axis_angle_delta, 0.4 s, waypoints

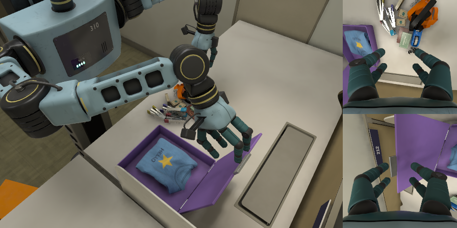R 661 -51 1090, 57 0 -82, -82 1 -57, 44, tips 19 -30 131, 19 30 131, -19 30 131, -19 -30 131. L 391 256 996, 6 -14 -99, 0 99 -14, 59, tips 18 37 131, 19 -38 131, -19 -38 131, -19 38 131. Base. Camera 736 -360 1563, -39 51 -77, 79 61 0

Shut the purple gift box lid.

right position: 3.5 0.1 -1.7; rotation: -0.14 -0.99 0.04 0.4; gripper: 4.4; thumb: 0.0 0.0 0.0; index: 0.0 0.0 0.0; middle: 0.0 0.0 0.0; ring: 0.0 0.0 0.0
left position: 0.0 0.0 0.0; gripper: 6.0; thumb: 0.0 0.0 0.0; index: 0.0 0.0 0.0; middle: 0.0 0.0 0.0; ring: 0.0 0.0 0.0
base: 0.0 0.0 0.0
